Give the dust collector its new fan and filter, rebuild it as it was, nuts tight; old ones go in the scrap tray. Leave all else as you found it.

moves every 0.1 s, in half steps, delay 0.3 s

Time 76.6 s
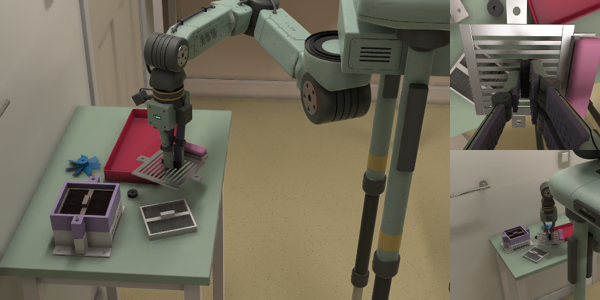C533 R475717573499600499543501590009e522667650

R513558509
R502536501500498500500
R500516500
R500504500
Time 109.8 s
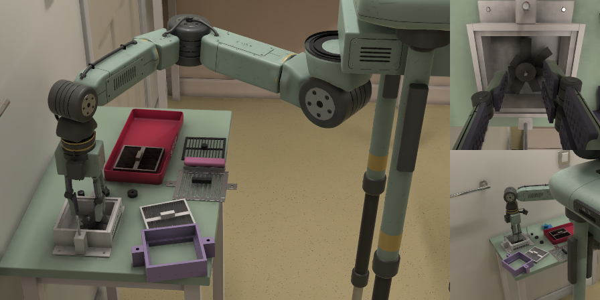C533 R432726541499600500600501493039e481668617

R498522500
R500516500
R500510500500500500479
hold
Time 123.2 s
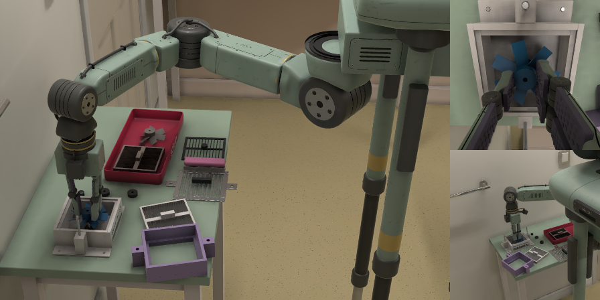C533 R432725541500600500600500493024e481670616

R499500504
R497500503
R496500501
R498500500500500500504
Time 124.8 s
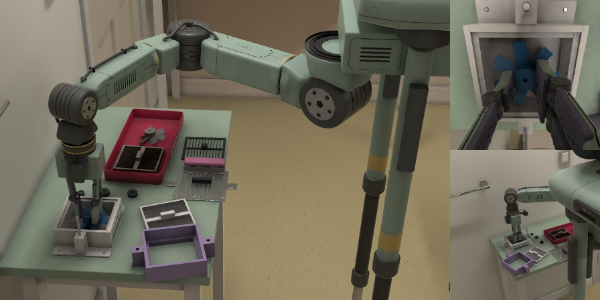C533 R432728541500600500600500493024e481672617

hold
R500502500
hold
hold
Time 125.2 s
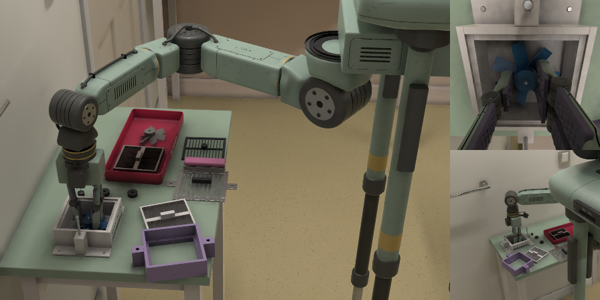C533 R432731541500600500600500493027e481674617

R500498500
R500490500
R500464500e500474498
R499436502e499460496
R493414520e508454506
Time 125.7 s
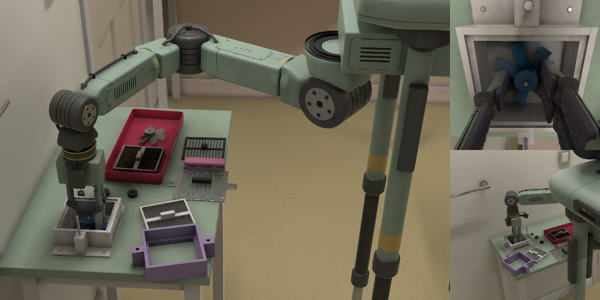C533 R432731541500600500600500493036e481673617

R486412545e516456517
R475424582
R466448605
R464488606
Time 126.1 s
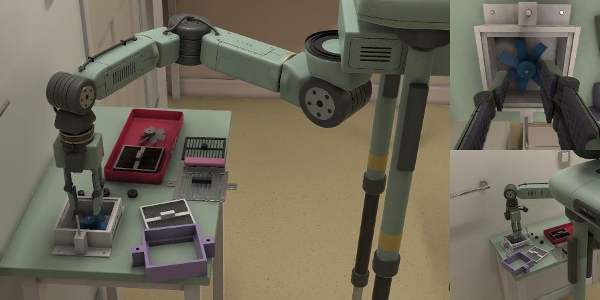C533 R431717544500600500600500493036e483665618

R470528588502500500492e526512533
R480574561e521532528
R487600540e513546519
R494592518
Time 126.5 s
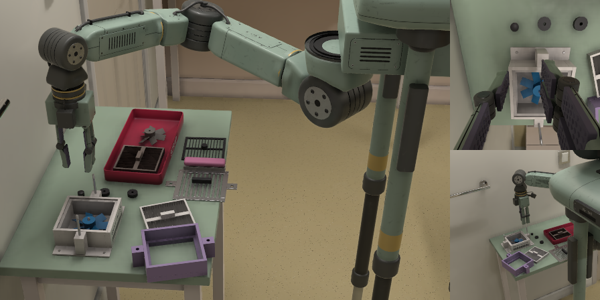C533 R425709561500600499600500493036e488663625

R497564505
R500530500
hold
R500502500
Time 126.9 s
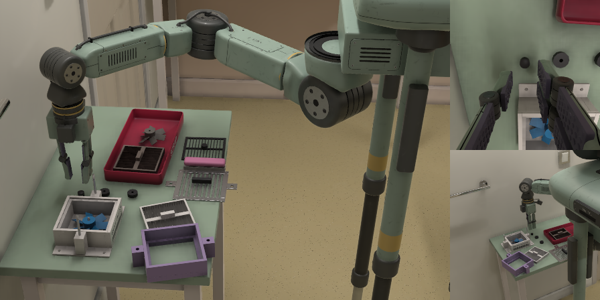C533 R422725570500600500600500493028e491671629

hold
hold
hold
R500508502
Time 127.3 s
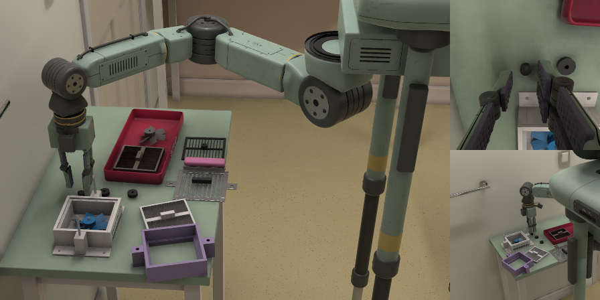C533 R422729570500600500600500493028e491673629

R501518504
R501526504
R500526500
R500520500
R500512500500500500472
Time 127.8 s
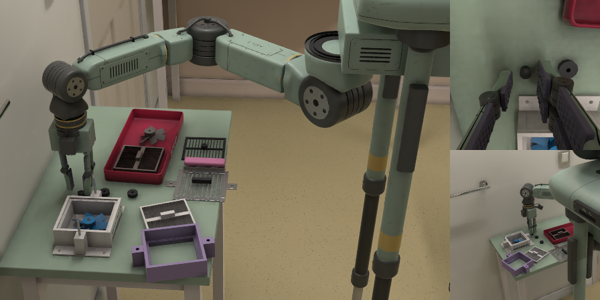C533 R422732571500600500600500493028e491675629

R500506500
hold
hold
hold
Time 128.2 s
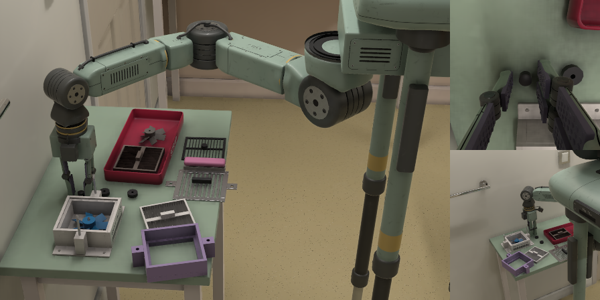C533 R422735571500600500600500493025e491677629

hold
hold
hold
R500498500
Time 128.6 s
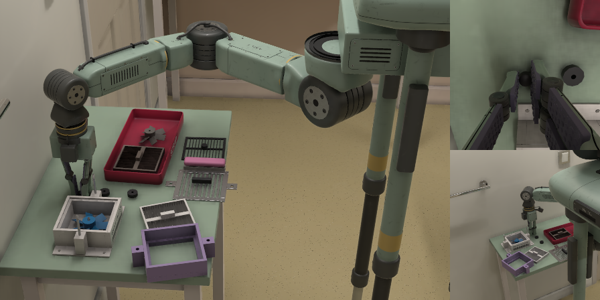C533 R422736571500600500600500493013e491677629

R500490500
R500476500e500480502
R501448498
R502418491
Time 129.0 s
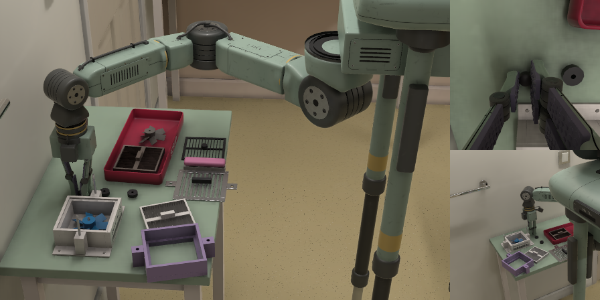C533 R422735571500600500600500493012e491677629

R510400473
R515398453500500500500e487446481
R525424426e475454467
R532456404e470472460
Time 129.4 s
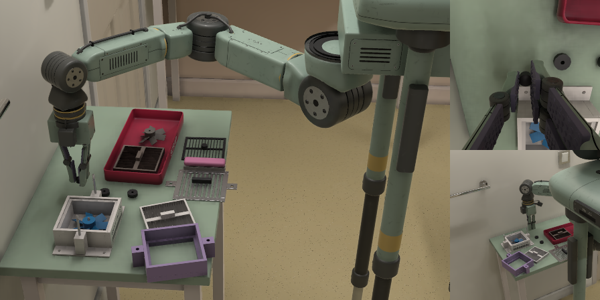C533 R422723569500600500600500493012e491672629

R533500397e467492457
R532528404
R523558433
R513574462
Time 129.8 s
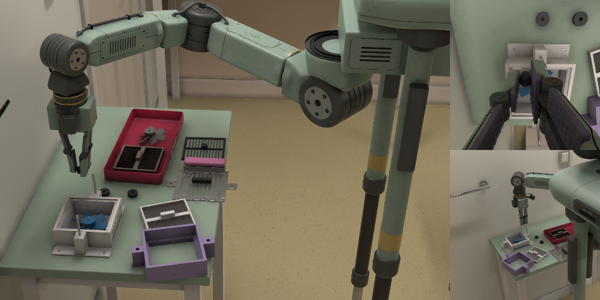C533 R428710553499600500600501493012e487663623

R504566485
R501546496e501520504
R500522500
hold
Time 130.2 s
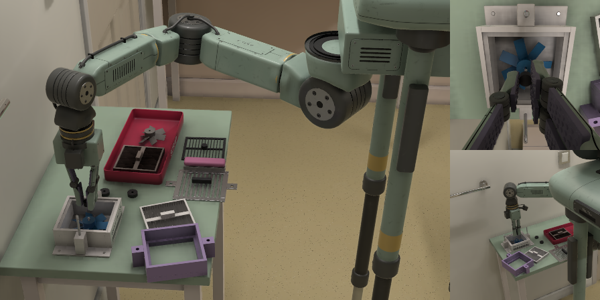C533 R432723541500600500600500493012e481669616

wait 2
R498502500
R499506502
R499508502
R500508500
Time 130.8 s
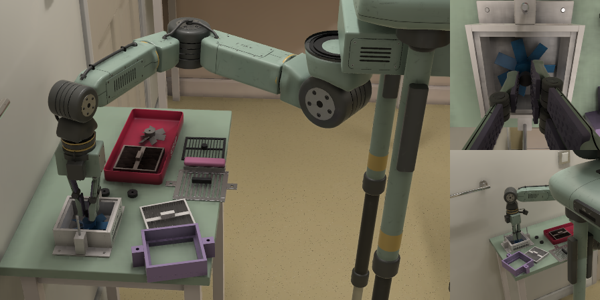C533 R432726541500600500600500493012e481670617

R500508500
R500508500
hold
hold
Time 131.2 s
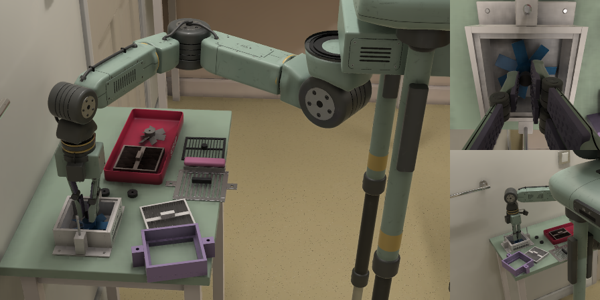C533 R432727541500600500600500493012e481671617

hold
R500508500
R500516500
R500518500
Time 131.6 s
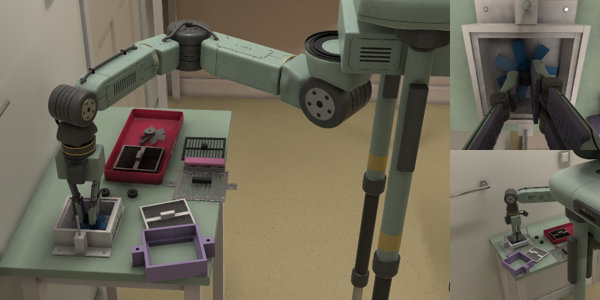C533 R432728541500600500600500493012e481672617

R498522500
R498526500
R498530500
hold
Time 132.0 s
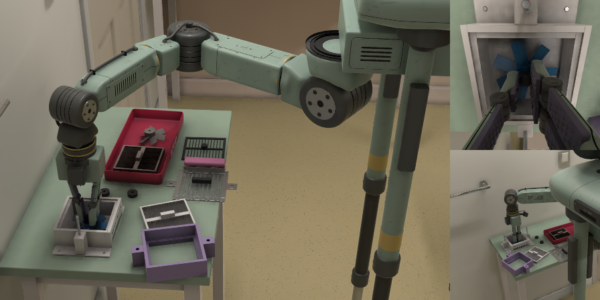C533 R432729541499600500600501493012e481672617

R498528500
R498516500
R498504500
R498498500
R500494500
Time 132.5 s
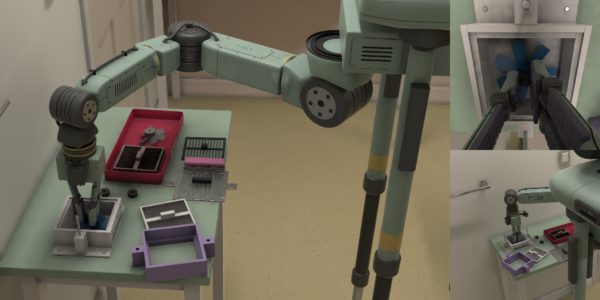C533 R432729541499600500600501493012e481672617

hold
hold
R498496500
R498498500500500500512
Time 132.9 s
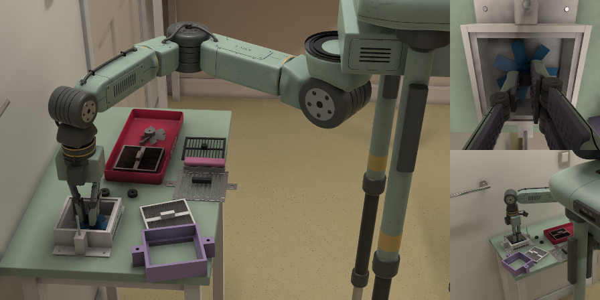C533 R432729541500600500600500493012e481672617

hold
hold
hold
hold
R502500500
